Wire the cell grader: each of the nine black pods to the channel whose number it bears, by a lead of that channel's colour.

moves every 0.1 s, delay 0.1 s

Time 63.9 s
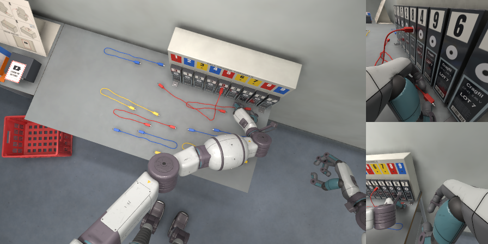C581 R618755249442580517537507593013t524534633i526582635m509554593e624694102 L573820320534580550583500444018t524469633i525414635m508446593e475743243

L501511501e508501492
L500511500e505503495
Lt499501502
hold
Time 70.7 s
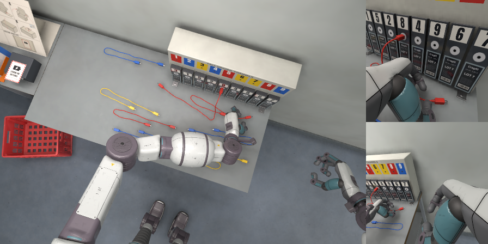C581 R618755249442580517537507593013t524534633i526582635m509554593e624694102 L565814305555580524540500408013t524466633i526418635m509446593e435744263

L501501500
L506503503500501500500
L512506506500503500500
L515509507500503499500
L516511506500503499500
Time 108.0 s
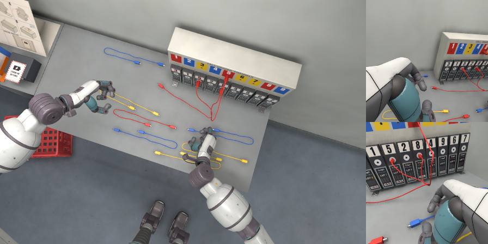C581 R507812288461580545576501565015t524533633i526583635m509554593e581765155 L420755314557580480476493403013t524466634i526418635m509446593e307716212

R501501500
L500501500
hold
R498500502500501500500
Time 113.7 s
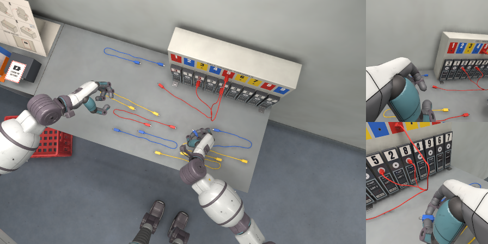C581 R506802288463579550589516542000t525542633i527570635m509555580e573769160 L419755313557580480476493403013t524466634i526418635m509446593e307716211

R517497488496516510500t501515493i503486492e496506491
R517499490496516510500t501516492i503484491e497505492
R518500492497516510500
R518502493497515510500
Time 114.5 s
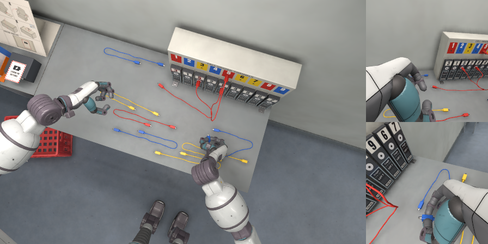C581 R521800282464571560589546498000t525542633i528570636m509556578e569775151 L419755313557580480476493403013t524466634i526418635m509446593e307716211

R522502504499515511500t502514493i503487492e494504498
R522501507499515511500t502516492i503485491e492504500
R521500511500514512500e492504504
R521499516500514512500i501484490e492503507
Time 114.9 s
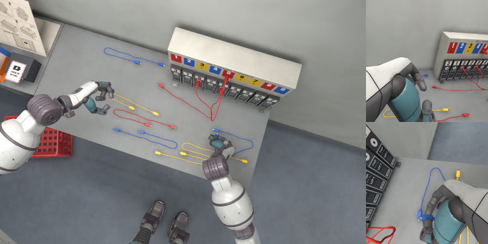C581 R531801285466566567577561479000t525542633i530570636m509556578e566777150 L419755313557580480476493403013t524466634i526418635m509446593e307716211

R522498521500513513500t502516492
R522492528501512514500
R519490536501509515500
R516487542500507515500e492491535
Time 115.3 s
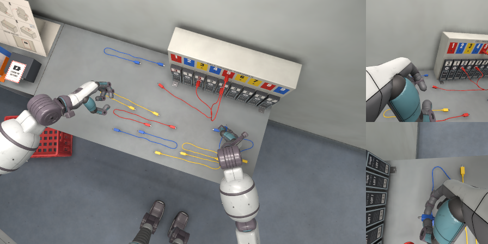C581 R540799295466559573557575467000t525542633i531569636m509556578e562778155 L419755313557580480476493403013t524466634i526418635m509446593e307716211

R512483546501505514500e494486541
R508482547501503512500e493485541
R505485542501501509500e493485538
R503486536501500505500t503516492e494484533
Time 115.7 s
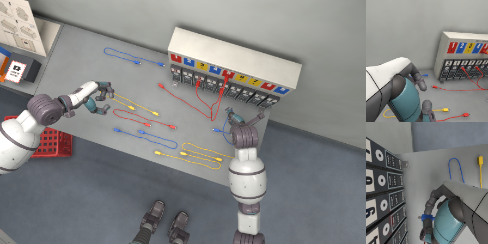C581 R544791315459551576539585465000t525542633i531569636m509556578e558773171 L419755313557580480476493403013t524466634i526418635m509446593e307716211

R503490529e496486526
R502494522
R502499511
Rt503514493i499485491
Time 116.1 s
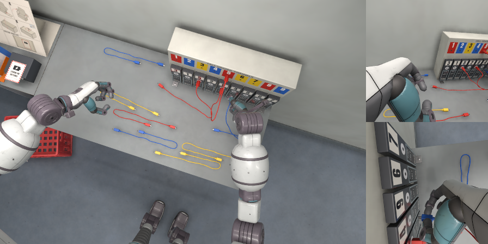C581 R545788326457549576537586465000t525542633i531569636m509556578e556767183 L419755313557580480476493403013t524466634i526418635m509446593e307716211

Rt503510495i498489493
Rt503507497i498492496
Ri500493496
Rt501508497
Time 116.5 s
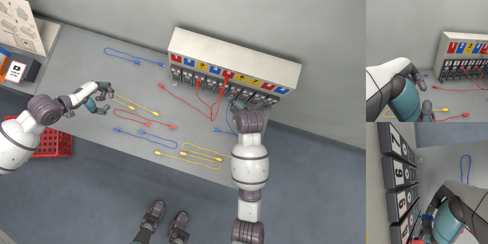C581 R545787326457549576537586466001t527541633i527569635m509556578e556767184 L419755313557580480476493403013t524466634i526418635m509446593e307716211

R500500500500500501500
hold
hold
hold
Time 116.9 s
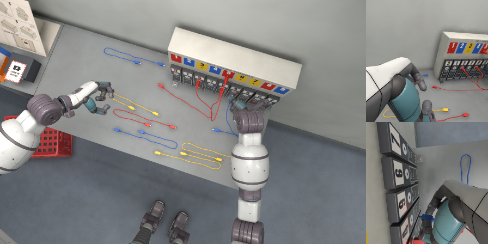C581 R545787326457549576537586466001t527541633i528570635m509556578e556767184 L419755313557580480476493403013t524466634i526418635m509446593e307716211

R500500502502497499500
R501500503505494498500
R502500502506493498500
R502500501506493498500
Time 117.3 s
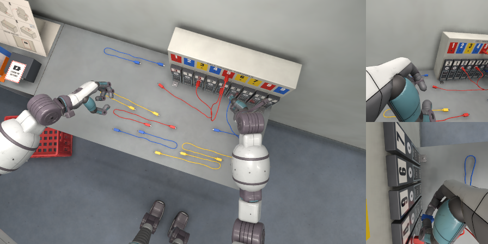C581 R545787327454546576540587471001t527541633i528570635m509556578e557767183 L419755313557580480476493403013t524466634i526418635m509446593e307716211

R502499502506492498500
R501500502506493498500
R500500501504496499500
hold
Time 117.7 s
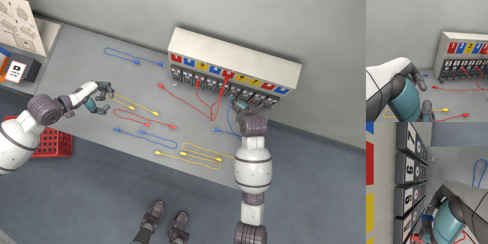C581 R545787328447541574545588483001t527541633i528570635m509556578e559767180 L419755313557580480476493403013t524466634i526418635m509446593e307716211

hold
hold
R501501501
R501501503501500500500
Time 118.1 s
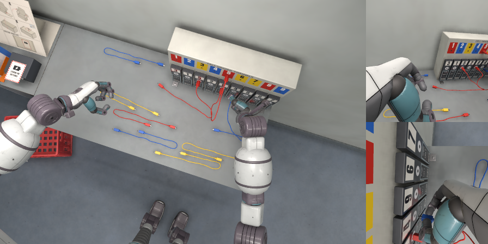C581 R545787328447541574545588484001t527541633i528570635m509556578e559768180 L419755313557580480476493403013t524466634i526418635m509446593e307716211

R501501504
R501500505
R502499505
R502500505
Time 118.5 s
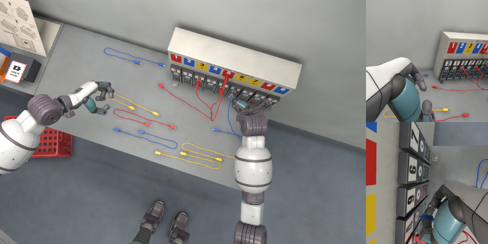C581 R546787330447540575545588485001t527541633i528570635m509556578e559767181 L419755313557580480476493403013t524466634i526418635m509446592e307716211

R502501505
R502500505
R501500504t501509496i501491495m500500501
R501500504t502511495i502490494
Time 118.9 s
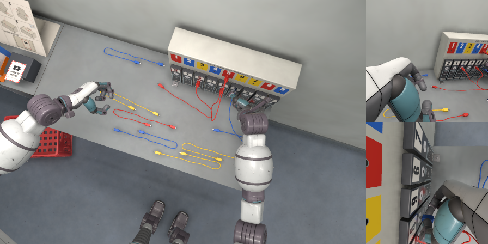C581 R546787331447540575545588485001t526542633i527570635m509556578e558766182 L419755313557580480476493403013t524466634i526418635m509446593e307716211

Rt502513495i502488494
Rt503514494i503487493
Rt503516493i503485492
R500500502t504518491i504482489
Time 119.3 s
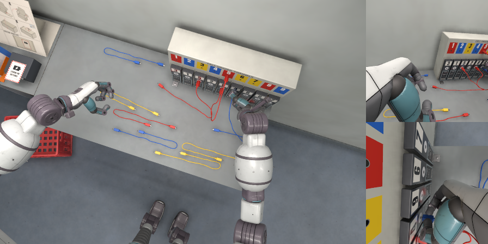C581 R546787331447540575545588484000t525542633i528570635m509556579e558766182 L419755313557580480476493403013t524466634i526418635m509446593e307716211

R499499502499501500500t505526485i504475482
R499499502499503500500t505527484i504474481
R498500501498504500500t505528484i506473481
R499500501498504501500
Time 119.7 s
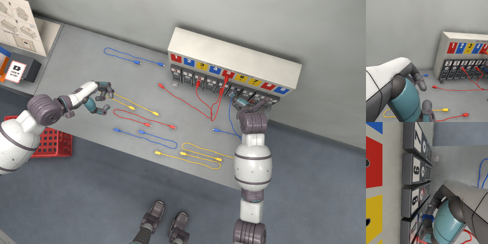C581 R546787332449541576544588482000t526542633i527570635m509556579e558766183 L419755313557580480476493403013t524466634i526418635m509446593e307716211

R500500503
R501500504499501500500
R502500505
R502500507
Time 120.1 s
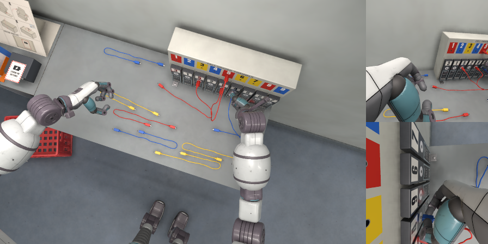C581 R546787332451542577543588479000t525543633i527570636m509556579e557766184 L419755313557580480476493403013t524466634i526418635m509446592e307716211

R502500508
R502500508
R503500509e502494506
R503500509t505527484e502494506
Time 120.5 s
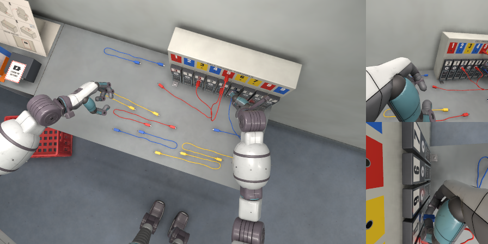C581 R546787333451542577543588479000t523544633i527571636m509556579e557766185 L419755313557580480476493403013t524466634i526418635m509446593e307716211

Re501495505
R502500506
hold
hold
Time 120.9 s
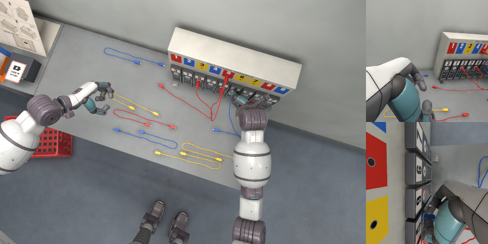C581 R547787334451542577543588479000t523544632i527571636m509556579e557764186 L419755313557580480476493403013t524466634i526418635m509446593e307716211

R501500503t503515492i504483490
R501500501t500501499i500498499
R500500501t500499500i500501500
R500500501
Rt501499500i500501500
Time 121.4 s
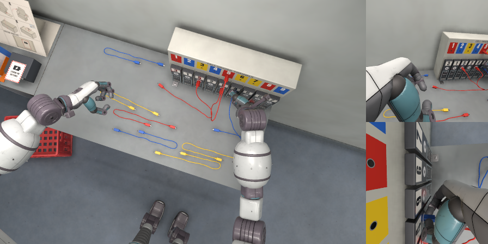C581 R547787334452542577543588479001t522542632i527572637m509556579e557765185 L419755313557580480476493403013t524466634i526418635m509446593e307716211

R500500499i500501500
R501497492t501495500i500504500
R502492484t501491501i499510499m500499506
R501486477500498499500t501491501i499511498m500498509
R498481473499495498500t501496501i499506499m500498509
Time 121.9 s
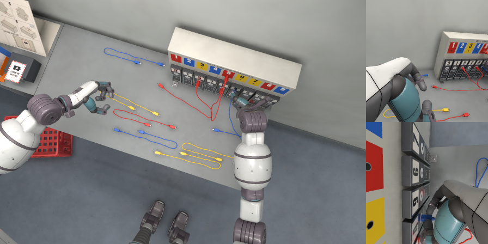C581 R547786331451542577543588479008t523538633i527577636m509556580e558766183 L419755314557580480476493403013t524466634i526418635m509446593e307716211

R495479473498490496500m500500507
R494480475498485494500t500502500i500499500m500500505e522493489
R493482477498482492500i500499500m500500504e524490492
R494484478498481492500i500499500e522489493
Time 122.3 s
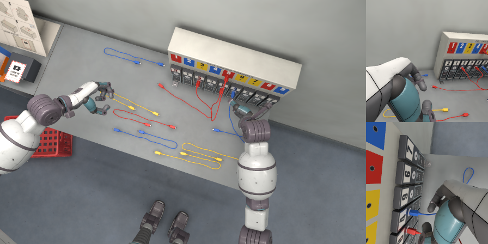C581 R545778319445547569551584484014t524534634i526583635m509554591e565766176 L419755313557580480476493403013t524466634i526418635m509446593e307716211

R494486479499481492500e520490494
R494486480500481492500
R494489480500481492500
R495489481501482492500
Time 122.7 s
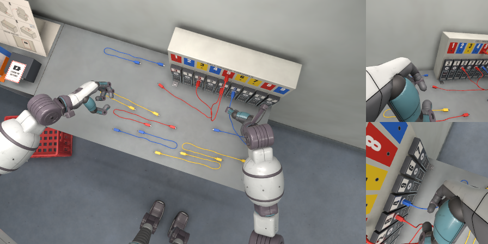C581 R542772309435555553564577498013t524535633i526582635m509554593e573762173 L419755313557580480476493403013t524466634i526418635m509446593e307716211

R495491482501482492500
R495495481502482492500
R496496481503482492500
R497497480503482492500
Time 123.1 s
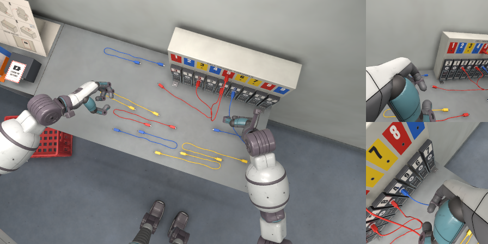C581 R540769300431563537571568517013t524535633i526582635m509554593e580759169 L419755313557580480476493403013t524466634i526418635m509446593e307716211

R497499479504483492500
R497502480505483492500
R499507480506483492500e516495477
R500509482507483493500
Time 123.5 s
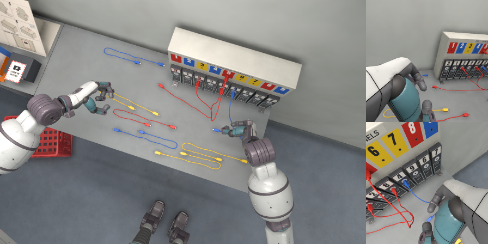C581 R538769291432570523572557540013t524535633i526582635m509554593e586757162 L419755313557580480476493403013t524466634i526418635m509446593e307716211

R501514484507483493500
R502519487507483493500
R503522491508484494500
R504522495509484494500
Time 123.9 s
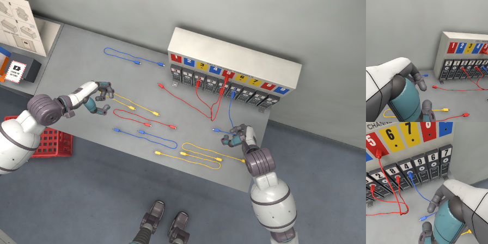C581 R539775283436575514565544562013t524535633i526582635m509554593e591756152 L419755313557580480476493403013t524466634i526418635m509446593e307716211

R505525499510484495500
R505526502511485495500
R505529504511485496500
R505530507512485496500
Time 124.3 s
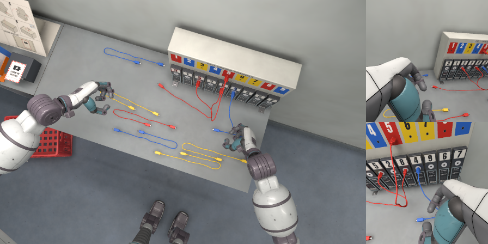C581 R541786283440579510551528581013t524535633i526582635m509554593e593757145 L419755313557580480476493403013t524466634i526418635m509446593e307716211

R505531511512486497500
R504534513512486497500
R503534515512487498500
R503533515510489499500e495504507
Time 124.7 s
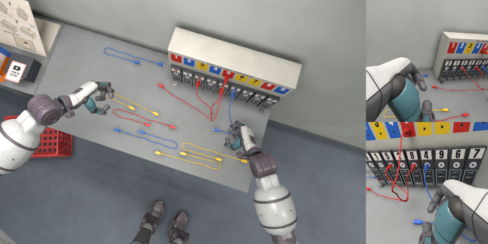C581 R543799287442581511532511594013t524535633i526582635m509554593e592758143 L419755313557580480476493403013t524466634i526418635m509446593e307716211

R501529511507493500500e495504508
R500523508504497500500
R499514504
hold
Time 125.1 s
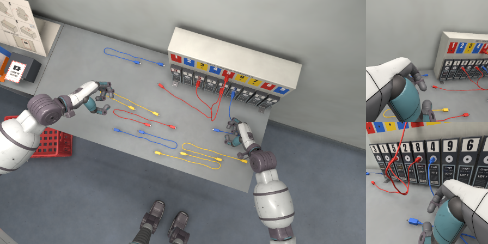C581 R543811292441580512521500598013t524535633i526582635m509554593e590760145 L419755313557580480476493403013t524466634i526418635m509446593e307716211

hold
R500500500500500500500
hold
hold
R493502502500501500500
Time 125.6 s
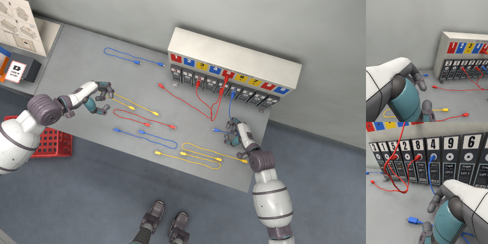C581 R543812292441580513521500598013t524535633i526582635m509554593e589761146 L419755313557580480476493403013t524466634i526418635m509446593e307716211

R486504504
R481506504500502500500
R482507505
R484511504500501500500
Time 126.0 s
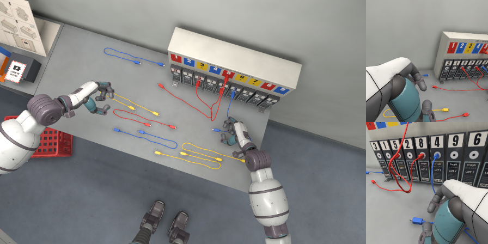C581 R538814293441580514523500597013t524535633i526582635m509554593e586763147 L419755313557580480476493403013t524466634i526418635m509446593e307716211

R490513503
R495512501
R498509500
hold
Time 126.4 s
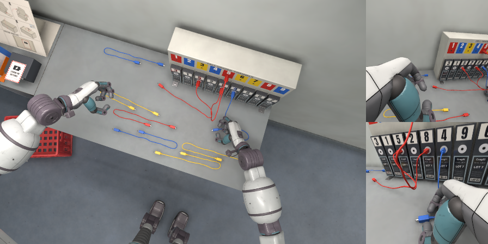C581 R533818295441580514523500597013t524535633i526582635m509554593e583766148 L419755313557580480476493403013t524466634i526418635m509446593e307716211

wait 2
R500501500
Ri500498500
Rt500503500i501495500
hold
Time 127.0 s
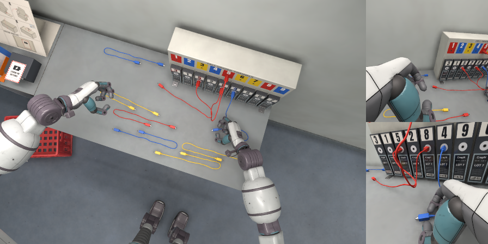C581 R533819295441580514524500597012t524535633i526582635m509554593e582766148 L419755313557580480476493403013t524466634i526418635m509446593e307716211

R500501500t500504500i501495500
Ri500495500
Ri500495500
Rt499502500i500495500
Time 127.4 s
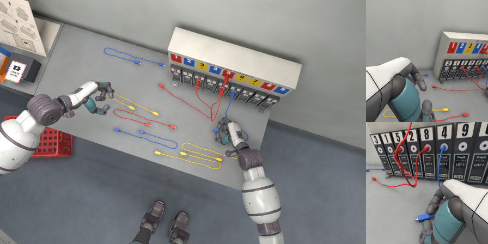C581 R533820295442580514524500597006t525538633i527575635m509554593e582766148 L419755313557580480476493403013t524466634i526418635m509446593e307716211

Rt499503500i501495500
Rt499504500i500500499
Rt499501499i500499499
Rt500503499i501496499m500500498
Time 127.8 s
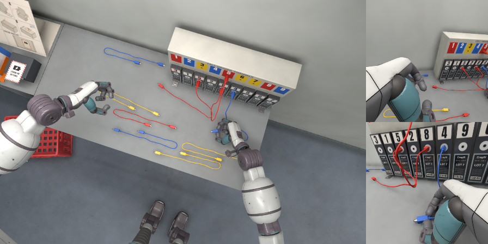C581 R533819295442580514524500597002t525540633i527571636m509554593e582766148 L419755313557580480476493403013t524466634i526418635m509446593e307716211

Rt500504498i501494498m500499496
Rt500505498i501494497
Rt500506498i501494497m500500496
Rm500500496
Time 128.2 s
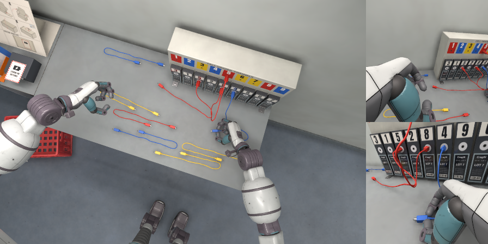C581 R533820295442580514524500597000t525541633i527570635m509553589e582766148 L419755313557580480476493403013t524466634i526418635m509446593e307716211

Rm500500496
Rm500500496
R500497500
R500493501m500500496
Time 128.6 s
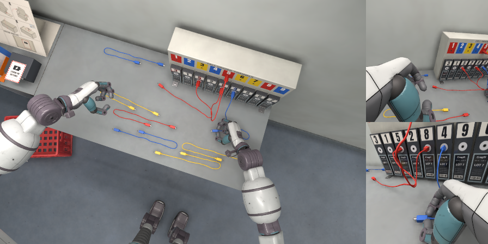C581 R533820295442580514524500597000t525541633i527570635m509554585e582766148 L419755313557580480476493403013t524466634i526418635m509446593e307716211

R500489501i501495498m500500496
R500487500t500503499i501496499m500501497
R500485500i500497499m500502500
R500484500m500501502
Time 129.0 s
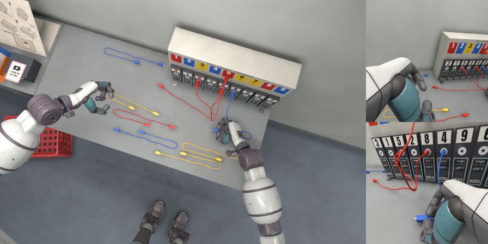C581 R534816295442580514524500597000t524541633i528570636m509554580e583765148 L419755313557580480476493403013t524466634i526418635m509446593e307716211

R500490500m500500503
R499496500
hold
hold
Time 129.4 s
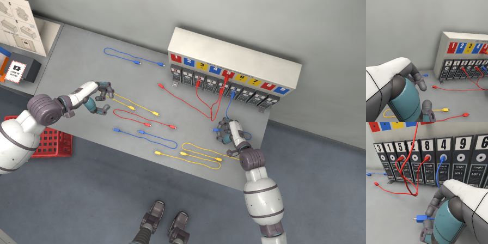C581 R533811295442580514524500597001t524541633i527569636m509555583e584764148 L419755313557580480476493403013t524466634i526418635m509446593e307716211

hold
R500491499499502501500t500504499i501496498m500500501
R498480497498504502500t500507498i501494497
R496472493497508503500t501508497i502492496m500501498
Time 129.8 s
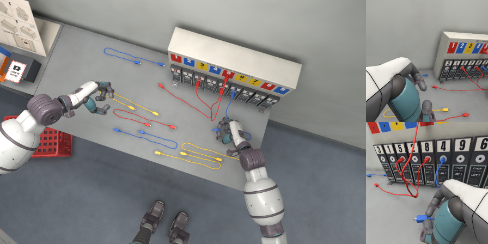C581 R533809294441579515526501597001t524541633i527569636m509555583e584764148 L419755313557580480476493403013t524466634i526418635m509446593e307716211

R492471489496511504500t501509497m500501497
R489471487495514506500t501510496i502490495m500500497
R488470488495516507500t501511495i501489494m500500498
R487472488494518507500t501510495i501490495m500500498e488511493
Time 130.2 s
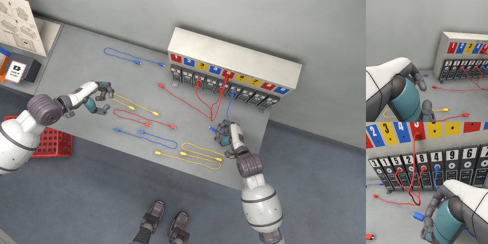C581 R530796290438576520541509591000t525547631i529563633m509555581e584766144 L419755313557580480476493403013t524466634i526418635m509446593e307716211

R486474490494518506500t501511495i502491495
R486475492495518506500t502512494i502489494
R486477494495518506500t502513494i502488494
R486478496495518506500t502514493
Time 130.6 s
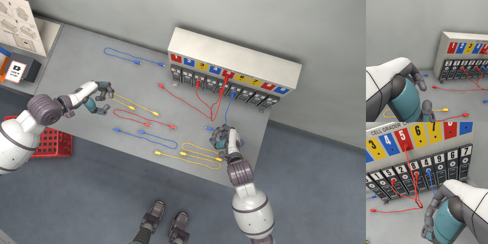C581 R525785286438572531562521575000t524548632i529562633m509555579e577772141 L419755313557580480476493403013t524466634i526418635m509446593e307716211

R490484499496512504500t502515493i502488493
R495494500498505502500t502513494i502490494m500501498
Rt501509495i501494496m500501497
Rt501504498i501498499m500501497 L501500500
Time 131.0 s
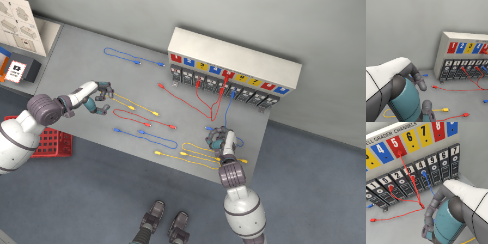C581 R521779286439570537571527564000t524548632i528562634m509556578e570776144 L419755313557580480476493403013t524466634i526418635m509446593e307716211

Rt500500499i500503501m500501497
R501504500t500498500i499504501m500500499
R504511501501499498500t500492500i499510501m500499506
R507519503502498496500t500487501i498517501m500495512
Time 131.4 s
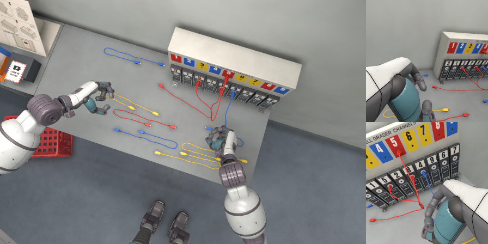C581 R522780286439570537571527565000t524547632i528566635m509557575e570776144 L419755313557580480476493403013t524466634i526418635m509446593e307716211

R511526504503498494500t500487501i498516501m500498515
R513534505504497491500i498510500
R514540506505496488500t500497500m500502507e502501489
R511542506505496487500e500502490
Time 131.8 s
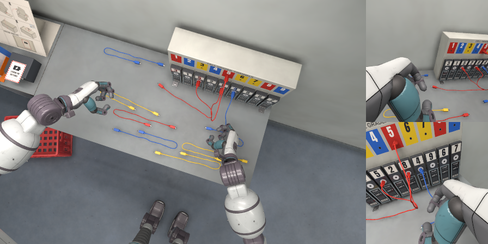C581 R527793288446575538571516569014t524533633i526583636m509554591e571776140 L419755313557580480476493403013t524466634i526418635m509446593e307716211

R508540505505496489500
R504535504504497492500t500501500i500499500
R501527503503499495500
R500518501502500497500
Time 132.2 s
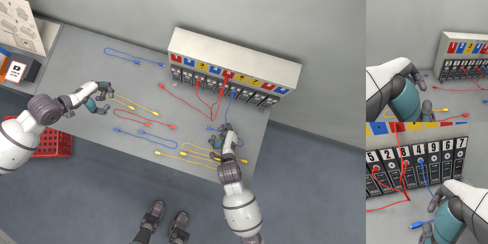C581 R530809290455580540568502573015t524534633i526583635m509555593e570778137 L419755313557580480476493403013t524466634i526418635m509446593e307716211

R500509500
hold
hold
hold
R495502505500498500500
